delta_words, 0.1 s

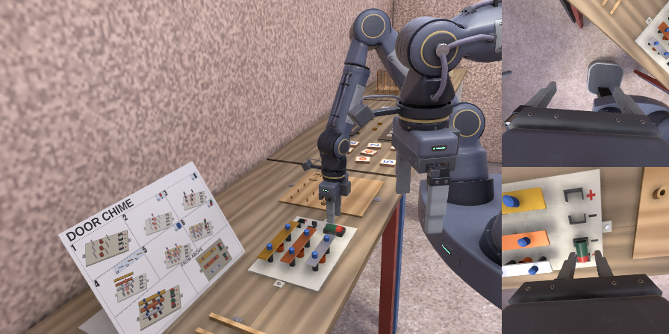R 192 596 1033, -1 100 0, 54 0 84, 36. L 219 292 522, 0 100 0, 1 0 100, 110. Base. Camera 651, -3 38 93, 100 9 0

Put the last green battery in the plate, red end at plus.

R right 7 up 23 away 31 cw 6 open 4 L right 0 tipaway 0 B500500500
